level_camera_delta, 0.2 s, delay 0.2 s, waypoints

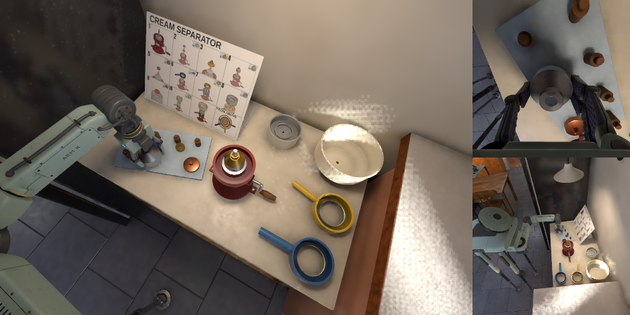R -260 638 318, 0 100 0, 58 0 81, 67. Base. Camera 690, 4 90 44, 100 -4 0

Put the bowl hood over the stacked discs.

R537417491500500500492 B499500500
